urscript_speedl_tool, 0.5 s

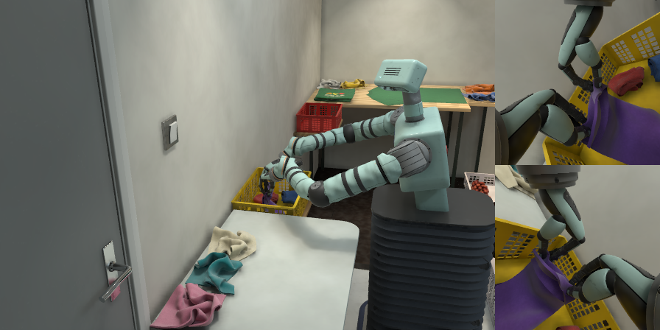R 68 834 1934, -19 98 -4, -97 -19 -17, 3, tips 13 34 104, 18 48 106, 3 50 105. L 49 846 1865, -13 98 14, 70 19 -69, 2, tips 13 -24 104, 18 -40 105, 3 -38 105. Base. Camera 997, -1 36 93, 100 3 0

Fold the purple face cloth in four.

speedl(in_tool([-0.030, 0.044, 0.067, -0.10, -0.01, 0.01]), a=5) # right
rq_move(255) # right
set_thumb([0.000, 0.000, 0.000]) # right
set_index([0.000, 0.000, 0.000]) # right
set_middle([0.000, 0.000, 0.000]) # right
speedl(in_tool([-0.031, -0.043, 0.067, 0.10, 0.00, 0.00]), a=5) # left
rq_move(255) # left
set_thumb([0.000, 0.000, 0.000]) # left
set_index([0.000, 0.000, 0.000]) # left
set_middle([0.000, 0.000, 0.000]) # left
set_base([0.000, 0.000, 0.000])
